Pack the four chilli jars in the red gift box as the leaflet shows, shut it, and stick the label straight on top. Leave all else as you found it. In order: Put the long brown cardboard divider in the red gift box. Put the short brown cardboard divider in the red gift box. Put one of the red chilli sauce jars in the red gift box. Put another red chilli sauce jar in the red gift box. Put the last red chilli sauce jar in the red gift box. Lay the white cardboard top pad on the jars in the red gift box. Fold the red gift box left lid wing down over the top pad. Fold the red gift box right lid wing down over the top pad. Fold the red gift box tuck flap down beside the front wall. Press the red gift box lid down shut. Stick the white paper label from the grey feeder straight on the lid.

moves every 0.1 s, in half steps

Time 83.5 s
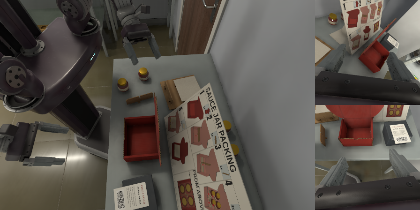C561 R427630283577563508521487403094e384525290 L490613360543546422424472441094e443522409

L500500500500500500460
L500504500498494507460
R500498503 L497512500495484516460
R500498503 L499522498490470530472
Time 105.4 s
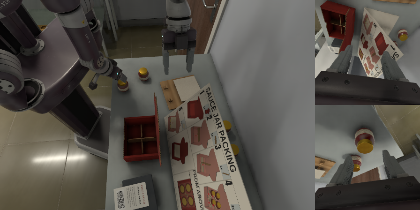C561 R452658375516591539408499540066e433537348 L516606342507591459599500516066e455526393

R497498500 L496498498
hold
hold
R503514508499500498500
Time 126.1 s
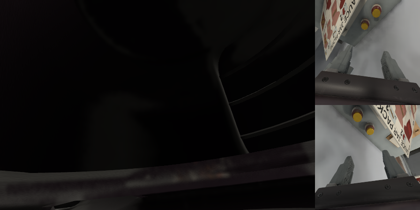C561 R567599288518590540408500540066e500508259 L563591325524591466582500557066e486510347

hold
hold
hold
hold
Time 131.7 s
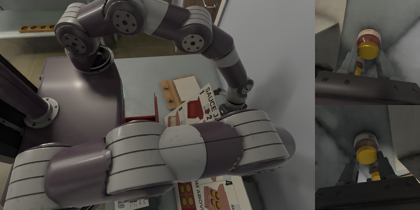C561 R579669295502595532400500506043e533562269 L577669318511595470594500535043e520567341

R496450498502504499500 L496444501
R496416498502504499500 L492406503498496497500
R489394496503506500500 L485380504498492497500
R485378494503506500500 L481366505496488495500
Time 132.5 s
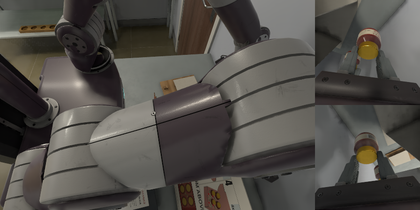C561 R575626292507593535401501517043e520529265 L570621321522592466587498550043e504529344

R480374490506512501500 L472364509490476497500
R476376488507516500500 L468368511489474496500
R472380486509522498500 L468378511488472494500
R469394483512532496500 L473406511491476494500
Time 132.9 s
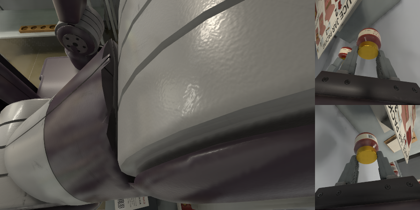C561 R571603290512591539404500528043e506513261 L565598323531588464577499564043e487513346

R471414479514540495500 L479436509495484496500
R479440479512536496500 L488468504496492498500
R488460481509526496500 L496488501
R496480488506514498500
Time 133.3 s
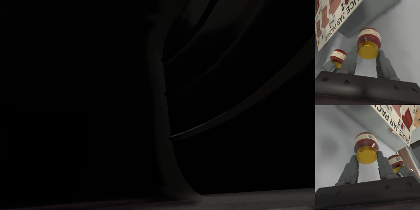C561 R566590286525587542414501551043e492504257 L562589324535587464572500570043e480509347

R498492497
hold
R496496501
hold
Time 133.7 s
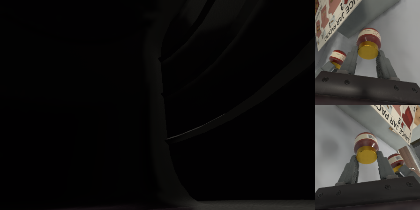C561 R566589285526587542415500553043e491503257 L562589324535587464572500570043e480508347

hold
L497496500
L497496500
hold
hold
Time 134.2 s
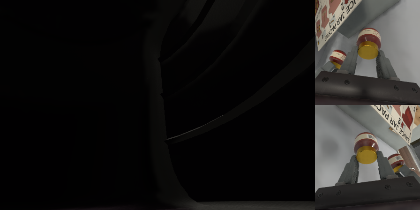C561 R566589285526587542415500553043e492503257 L562589323535587464572500570043e480508347

hold
B494500500
B484500500
B473500500
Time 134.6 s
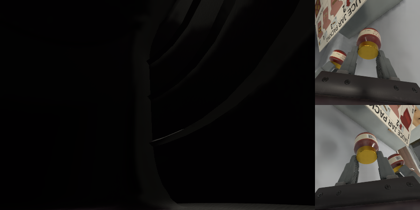C561 R563590285526587542415499553043e488503257 L559590323534587464572500570043e477508346

B462500500
B452500500
B444500500
B439500500
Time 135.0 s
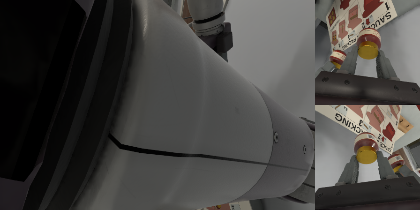C561 R541589283526587542415500553043e469503254 L537589321535586464572500570043e458508344

B435500500
B432500500
B432500500
B434500500
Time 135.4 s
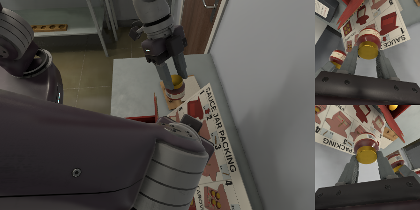C561 R513589279526587542415500553043e442503251 L509589317535587464572500570043e430508341

B438500499
B443500499
B451500500
B461500500
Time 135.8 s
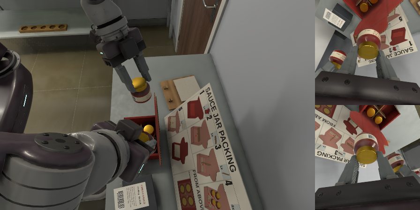C561 R489589277527587542415500553043e418504248 L485589315535586464572500570043e407508338

B472500500
B483500500
hold
hold
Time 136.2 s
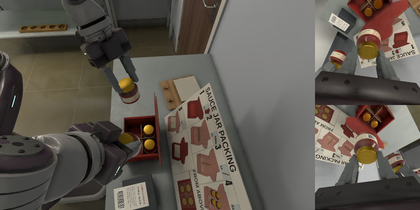C561 R483589276527587542415500553043e410503248 L479589314535586464572500570043e398508337

hold
hold
hold
hold
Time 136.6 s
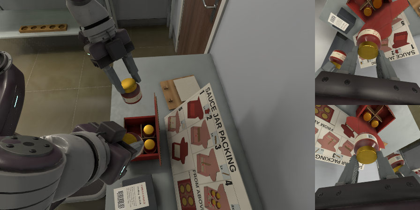C561 R484589276526587542415500553043e410503248 L480589314535587464572500570043e398508337

hold
hold
hold
hold
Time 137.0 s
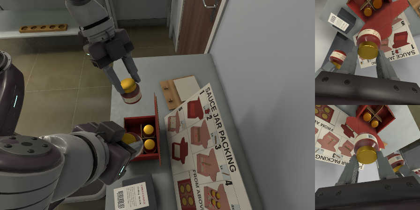C561 R484589276526587542415500553043e410503248 L480589314535587464572500570043e398508337

L494516499504490505500
L492540496507480512500
L490570493512466519500
L490594493516456521500
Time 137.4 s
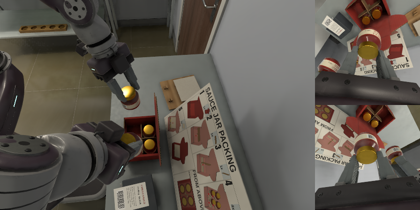C561 R484589276526587542415500553043e410503248 L479601313531592476558502582043e402510335

L487608493517448519500
L487614493515446513500
L485616494514446505500
L484616495510446500500
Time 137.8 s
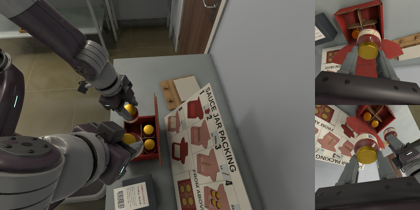C561 R484589276526587542415500553043e410503248 L478625312528596498522496597043e413520327

L485610494504450495500
L488602494497454492500
L489578496492464493500
L490552497491476494500
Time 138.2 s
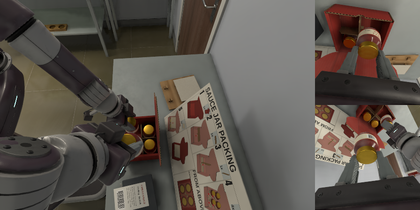C561 R484589276526587542415500553043e410503248 L476645310531595504492498600043e418534321

L492524499495488496500
hold
hold
hold
L498498501
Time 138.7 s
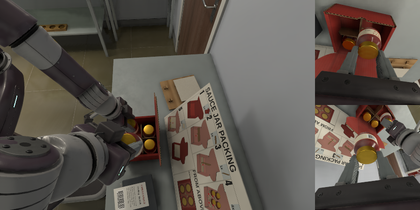C561 R484589276526587542415500553043e410503248 L475647310532595504489500599043e418537321

hold
L500508503
L499528506
L499548506
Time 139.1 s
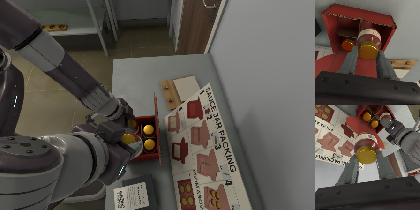C561 R484589276526587542415500553043e410503248 L476650311532595504489500599043e419539321

L498560504
L497560502
L496554501
L496544501
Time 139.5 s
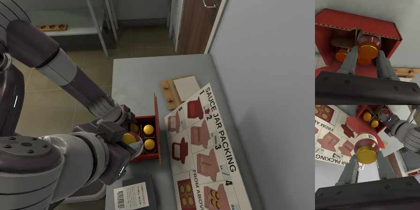C561 R484589276526587542415500553043e410503248 L476663311532595504489500599043e421550320

L496534501
L497520502500500500510
L498506501500500500507
hold
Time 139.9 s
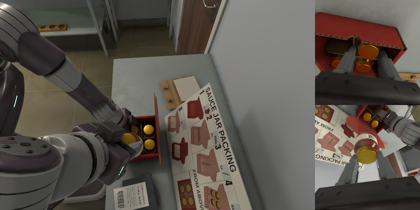C561 R484589276526587542415500553043e410503248 L476668311532595504489500599050e422555320

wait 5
L498500501
hold
hold
hold
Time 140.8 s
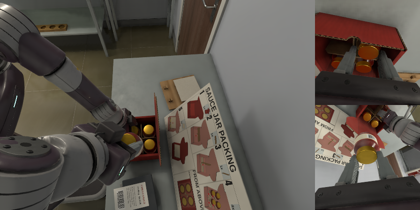C561 R484589276526587542415500553043e410503248 L476669311532595504489500599050e422555320

R494518505498512507500 L497476502
R491542512493524513500 L497454502499502498500
R489570518486538518500 L496446505498512497500
R485592524482550519500 L497450512497526492500
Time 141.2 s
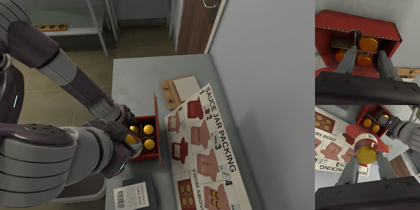C561 R483598278525591533425496566043e413505251 L476661312533594502492500600050e421549321

R485608527478556514500 L501458532496544485500
R483612531477556510500 L506468551499554478500
R484610535482552503500 L515482569504554472500
R483608538488548497500 L525494579512550466500
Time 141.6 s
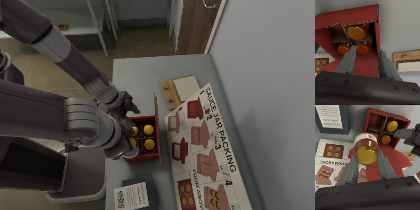C561 R481622284525596509457503590043e422515263 L478654321545588488528499596050e414545333

R483606541495544494500 L537506585520546460500
R484604542504540492500e516542538 L545512589527542457466e470570550
R485584534510532493500 L553514590534534456500
R488562527512522496500 L562516591543528457500
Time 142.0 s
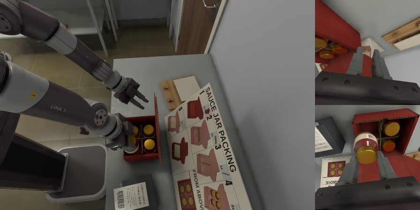C561 R478644292531595502485503599043e428529275 L488657340565574486552470580015e408559344

R493530513508512497500 L565516589550522460500
R494508502 L567514587555516460500
R496498498 L567510585561512464500e535564519
L566508580565506470500
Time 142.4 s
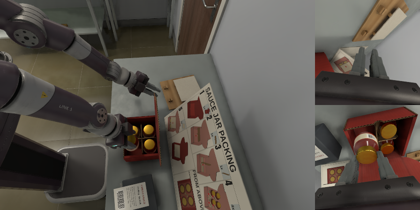C561 R478648294533594503490500599043e427533275 L502660358582557500548430553016e412573349

L565506576566500477500
L561502567561498481500
Re504500502 L548498549549496488500e541540504
L533496533535494493500
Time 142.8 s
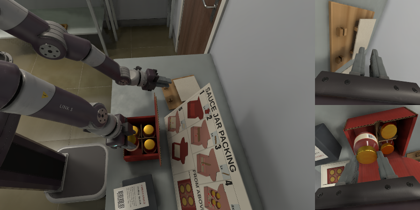C561 R478648294533594503490500599043e427533275 L514661372589542519538410521016e419585351

L518496517520496497500
hold
hold
L498498497
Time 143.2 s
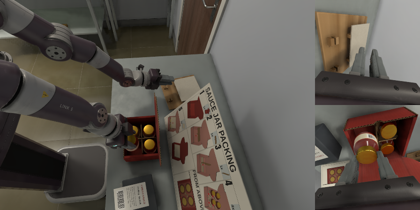C561 R478648294533594503490500599043e427533276 L518661375589538525536407510016e421587351

hold
hold
R499498498 L499498496
L499496496
R498498497
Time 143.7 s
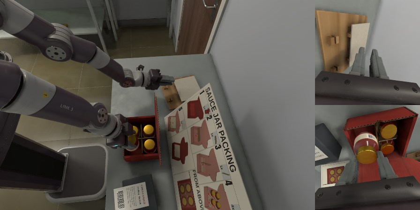C561 R478648294533594503490500599043e428533276 L518661375589538525536407510016e421587351

hold
hold
R497518500
R498540501
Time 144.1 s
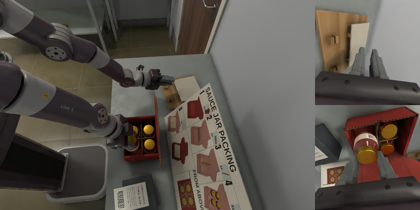C561 R478649294533595503490500599043e428535276 L518661375589538525536407510016e421587351

R498556501
R500560500
R497558500 L499498498
R496550498
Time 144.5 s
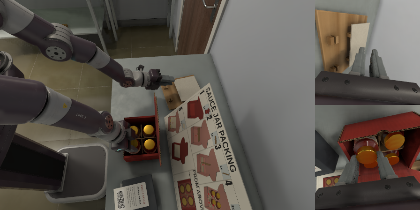C561 R478661294532595503490500599043e430547277 L518661375589538525536407510016e421587351

R496538498
R498528497500500500510
R499512498500500500507
hold
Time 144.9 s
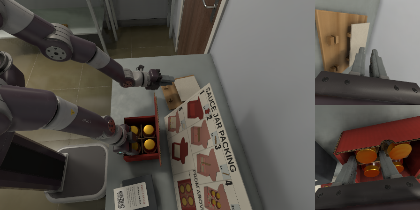C561 R478669294532595503490501599049e430553277 L518661375589538525536407510016e421587351

hold
hold
hold
L505514496
L514532495
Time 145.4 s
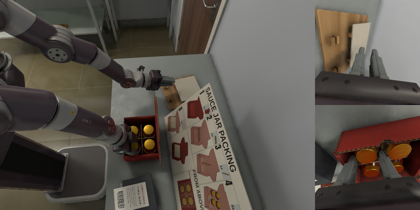C561 R478669294532595503490500599050e430553277 L519663374589538525536407510016e422588351

L520548493
L521554491
L516546491
L510532493
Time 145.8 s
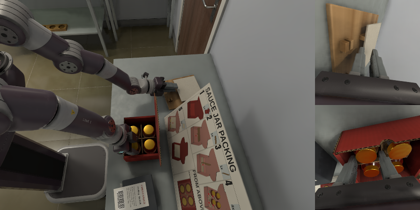C561 R478669294532595503490500599050e430553277 L523674373589538525536407510016e424601350

L504514495e523508500
hold
L500496497
hold
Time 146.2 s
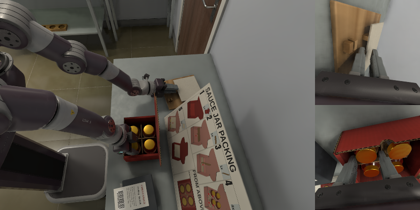C561 R478669294532595503490500599050e430553277 L524675373589538525536407510016e427601350

hold
L497498500
L497500500
L497502500
L499502498
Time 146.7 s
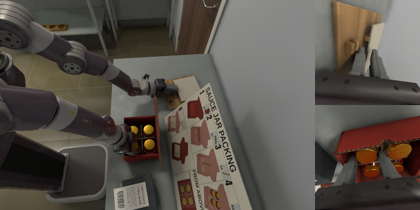C561 R478669294532595503490500599050e430553277 L524676373589538525536407510015e427602350

L499502498
L499498498
hold
hold
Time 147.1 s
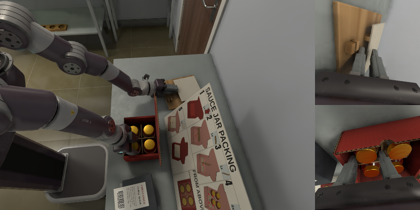C561 R478669294532595503490500599050e430553277 L524676373589538525536407510015e427602350

hold
hold
hold
L506496501
L515496503
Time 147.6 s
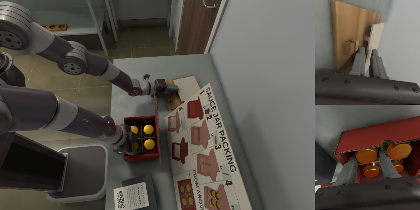C561 R478669294532595503490500599050e430553277 L525676373589538525536407510016e427602350

L516496505
L510496503500498500484
L506494501
L502492499
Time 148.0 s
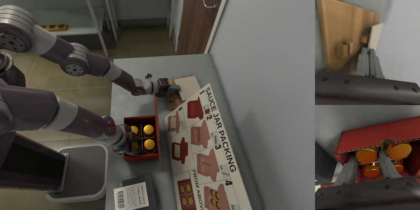C561 R478669294532595503490500599050e430553277 L527675374589538526536407511005e428604350

hold
hold
hold
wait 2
R499474498 L506478501
